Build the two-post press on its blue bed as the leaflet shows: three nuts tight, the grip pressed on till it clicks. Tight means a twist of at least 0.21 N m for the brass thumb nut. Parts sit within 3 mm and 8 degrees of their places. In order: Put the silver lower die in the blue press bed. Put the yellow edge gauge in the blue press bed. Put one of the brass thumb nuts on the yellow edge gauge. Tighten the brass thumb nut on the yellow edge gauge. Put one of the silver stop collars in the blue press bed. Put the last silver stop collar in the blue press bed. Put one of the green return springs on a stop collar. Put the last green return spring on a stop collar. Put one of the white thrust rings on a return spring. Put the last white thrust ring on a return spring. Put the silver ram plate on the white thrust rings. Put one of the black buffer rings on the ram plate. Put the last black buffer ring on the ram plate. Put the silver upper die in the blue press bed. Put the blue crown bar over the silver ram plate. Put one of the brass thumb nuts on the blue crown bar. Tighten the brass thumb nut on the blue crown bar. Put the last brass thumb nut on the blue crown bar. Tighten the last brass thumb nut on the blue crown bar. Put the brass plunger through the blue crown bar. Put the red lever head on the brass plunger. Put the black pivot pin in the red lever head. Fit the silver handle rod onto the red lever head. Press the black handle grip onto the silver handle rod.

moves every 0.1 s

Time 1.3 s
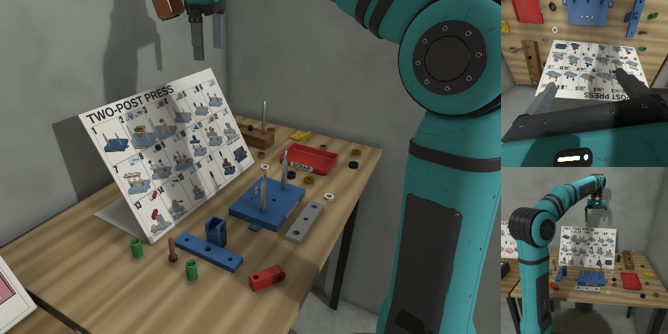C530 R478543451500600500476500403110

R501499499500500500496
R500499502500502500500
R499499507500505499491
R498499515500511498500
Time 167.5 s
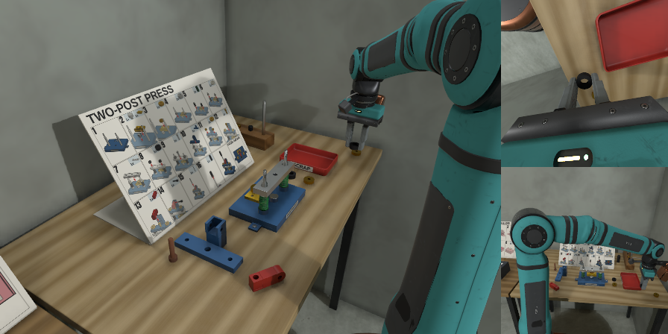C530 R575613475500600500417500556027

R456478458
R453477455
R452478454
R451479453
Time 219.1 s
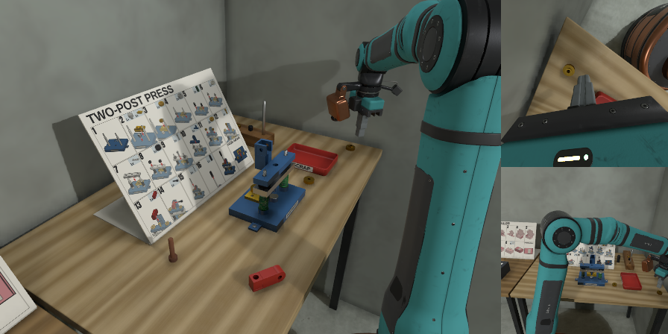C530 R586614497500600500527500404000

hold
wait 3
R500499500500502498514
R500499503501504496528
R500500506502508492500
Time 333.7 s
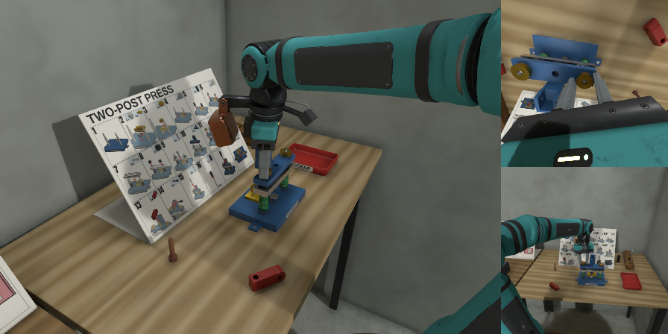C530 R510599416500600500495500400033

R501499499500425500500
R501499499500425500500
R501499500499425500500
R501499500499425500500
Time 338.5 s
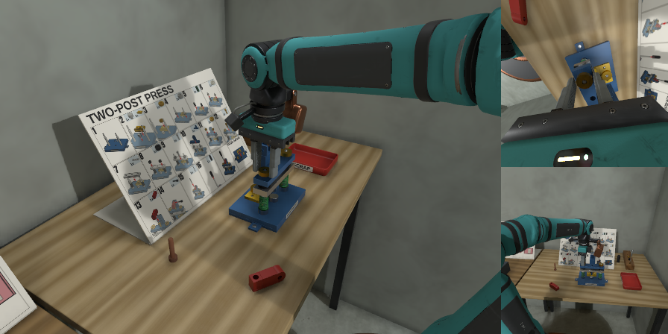C530 R510599416500600500414501551033

R501499499500425501500
R501499499500425501500
R501499499501425500500
R501499500501425500500
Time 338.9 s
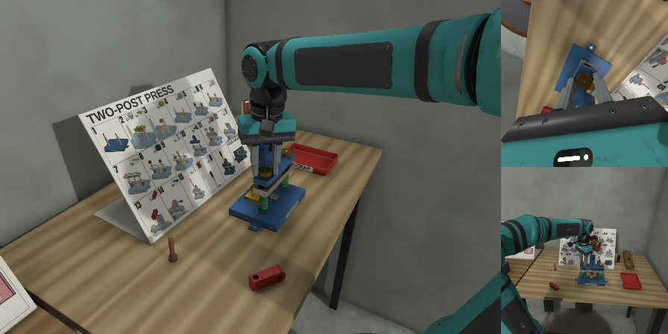C530 R510599416500600500404500472033

R501499500500425500500
R501499500500425500500
R501499499500424500500
R501499499500424501500
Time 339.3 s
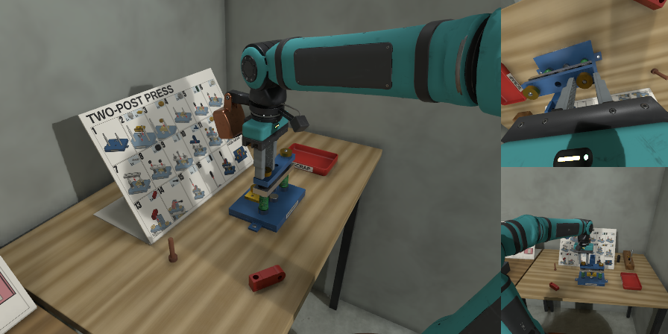C530 R510599416500600500456501410033

R501499499499425500500
R501499500499425500500
R501499500500425500500
R501499500500425500500
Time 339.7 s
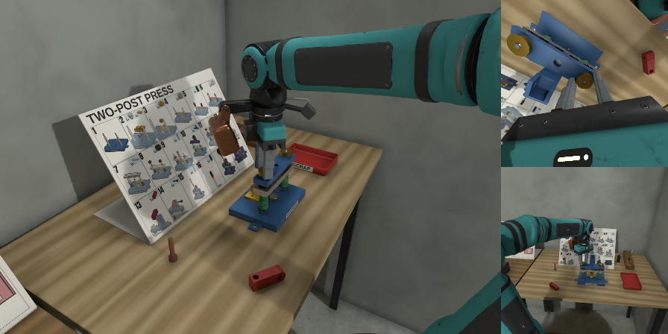C530 R510599416500600500535500406033

R501499499500425500500
R501499499500425500500
R500499499500429500486
R501499500500448500500
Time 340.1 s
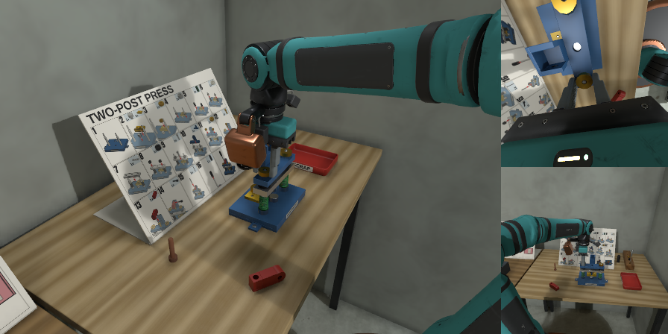C530 R510599416500600500588500452029

R501499500500475500500
R501500500499512500500
R501500500499543500500
R501500500500563500500
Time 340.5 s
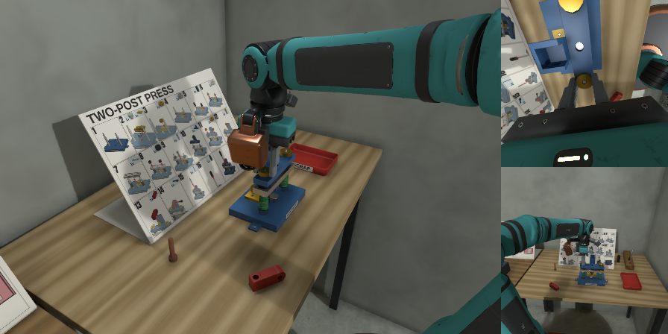C530 R510599416500600500587500450027

R501500500500572500490
R501500500500574500500
R501500500500575500500
R501500500500575500500
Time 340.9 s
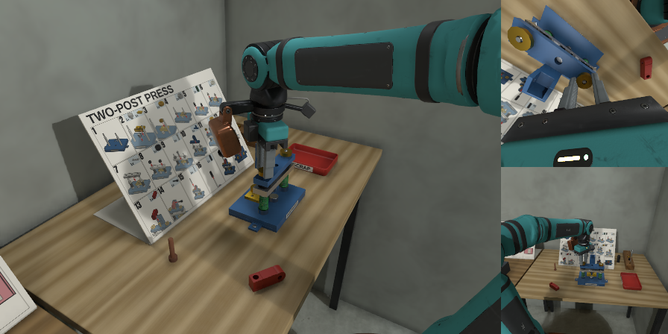C530 R510599416500600500524500403027

R501500500500575500500
R501500500500575500500
R501500500500575500500
R501500500500575500500
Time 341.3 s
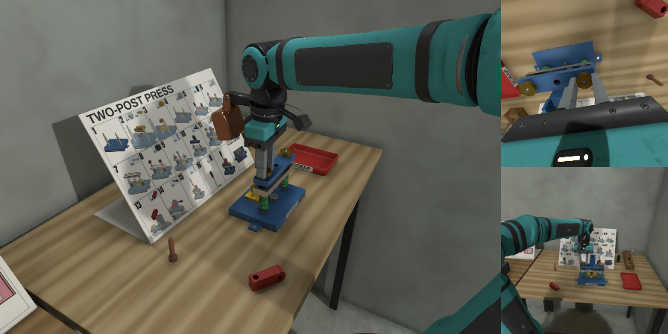C530 R510599416500600500446500416027

R501500500500575500500
R501500500500575500500
R501500500500575500500
R501500499500576500500
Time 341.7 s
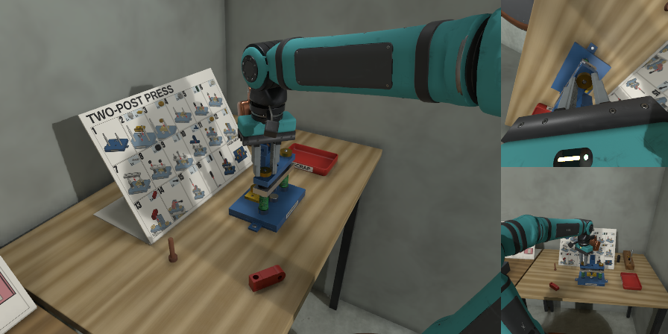C530 R510599416500600500402500482027

R501500499500576500500
R501500499500576500500
R501500500500575500500
R501500500500575500500
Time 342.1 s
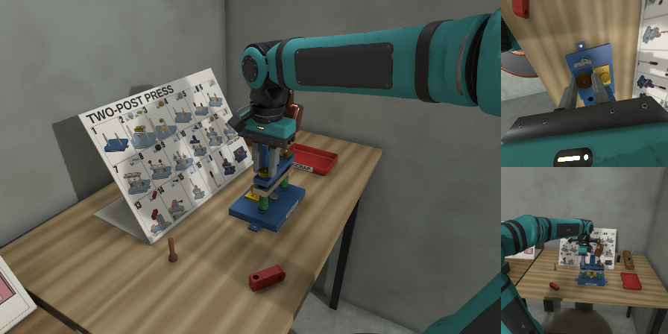C530 R510599416500600500420500560027

R501500500500575500500
R501500500500575500500
R501500500500575500500
R501500500500575500500
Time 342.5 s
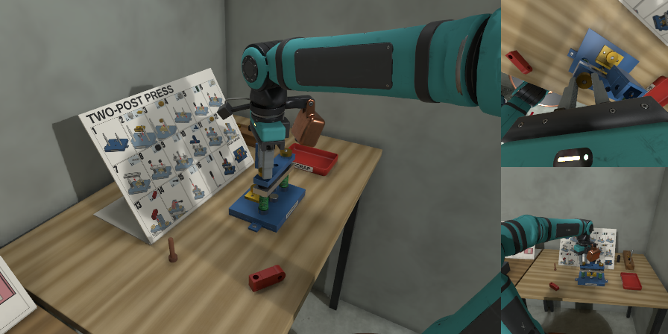C530 R510599416500600500489500599027

R501500500500572500500
R501499500500553500500
hold
hold
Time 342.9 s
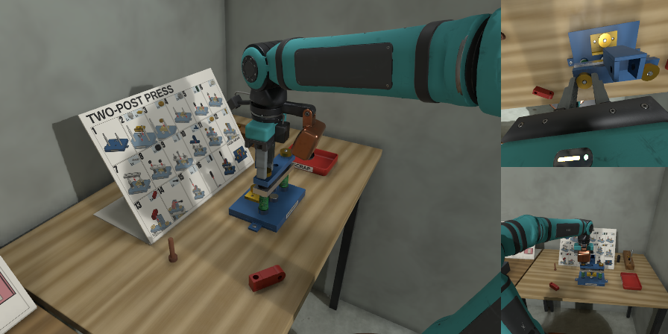C530 R510599416500600500543500590027

hold
R501499500500501500500
hold
hold
R501499500500499500515
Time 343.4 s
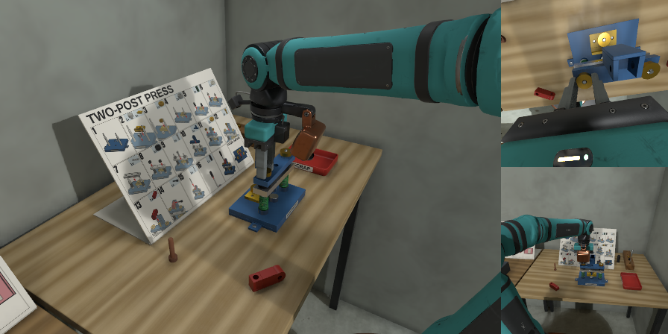C530 R510599416500600500545500589027

R501499500500494500506
R501499500500475500500
R500499499500454500500
R500499499500436500500
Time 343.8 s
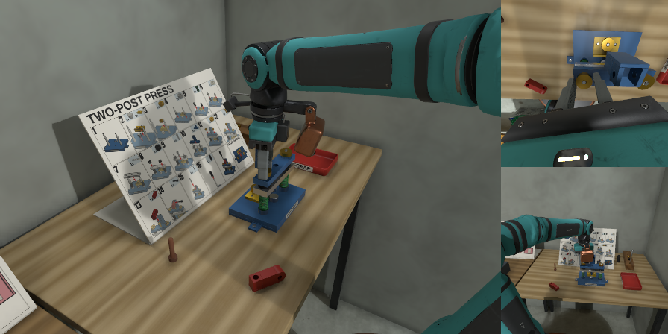C530 R510599416500600500517500599033

R500499499500428500500
R501499499500425500500
R501499499500425500500
R501499499500425501500
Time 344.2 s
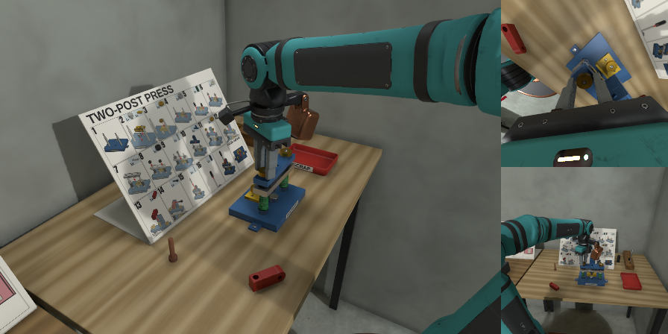C530 R510599416500600500441501580033

R501499500500425501500
R501499500500424501500
R501499500501424500500
R501499499501424500500
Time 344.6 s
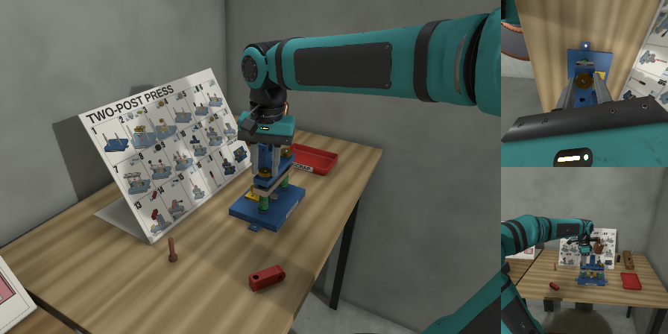C530 R510599416500600500401500511033

R501499499500424500500
R501499499500425500500
R501499500500425501500
R501499500500425501500
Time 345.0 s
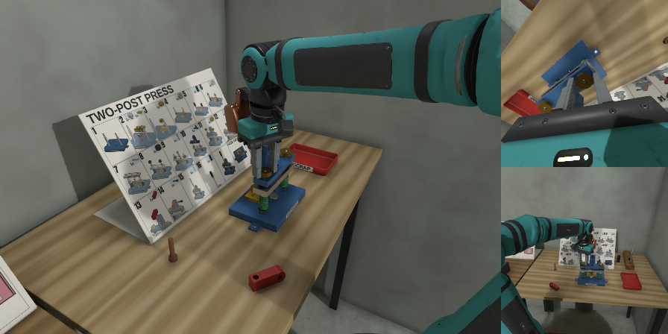C530 R510599416500600500424500434033

R501499500500424501500
R501499499500424500500
R501499499500424500500
R501499499500425500500
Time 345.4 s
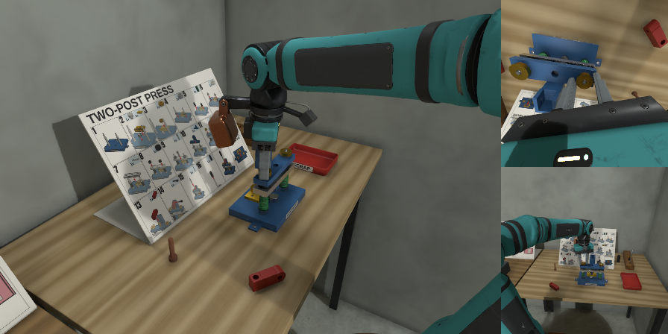C530 R510599416500600500497500400033

R501499500500425500500
R501499500500425500500
R501499500500424500500
R501499499500424500500
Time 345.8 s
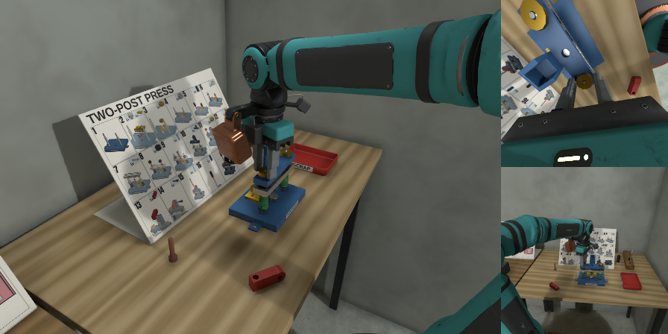C530 R510599416500600500571500430033

R500499499500428500486
R500499499500448500500
R501499499500475500500
R501500499500512500500
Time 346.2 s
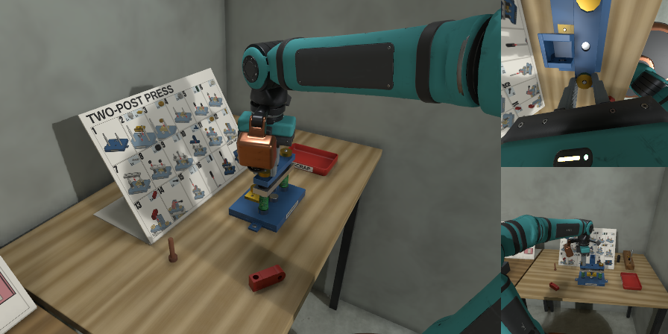C530 R510599416499600500597501476027

R501500500500543500500
R501500500499563500500
R501500500499572500500
R501500499499575500500
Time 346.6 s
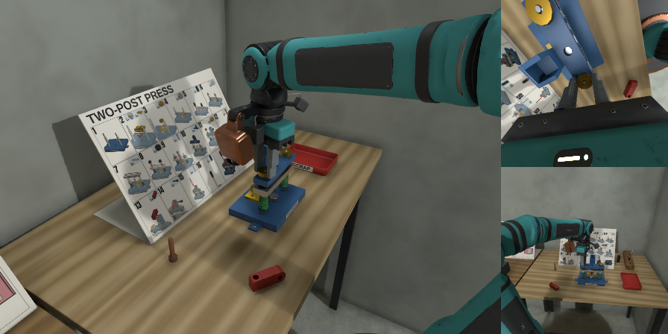C530 R510599416500600500563500422027

R501500499500575500500
R501500499500576500500
R501500500500576500500
R501500500500576500500
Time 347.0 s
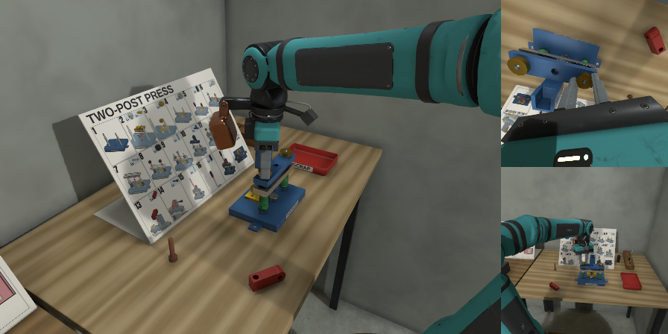C530 R510599416500600500485500401027

R501500500500575500500
R501500500500575500500
R501500500500575500500
R501500500500576500500
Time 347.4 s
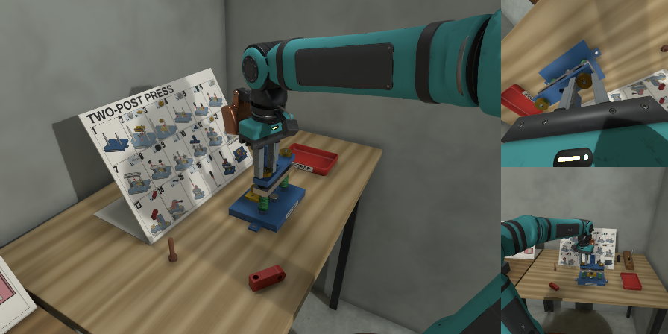C530 R510599416500600500418500443027

R501500500500576500500
R501500500500576500500
R501500500500576500500
R501500500500576500500
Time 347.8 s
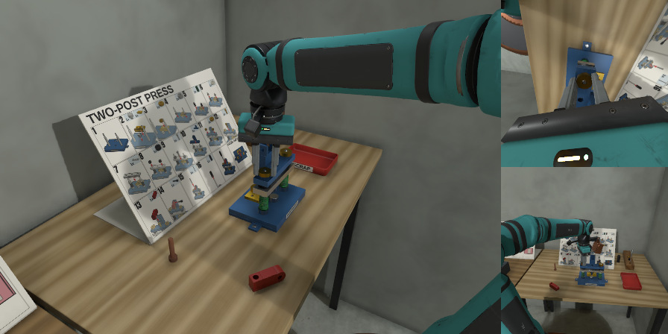C530 R510599416500600500403500522027

R501500500500576500500
R501500500500575500500
R501500500500575500500
R501500500500575500500
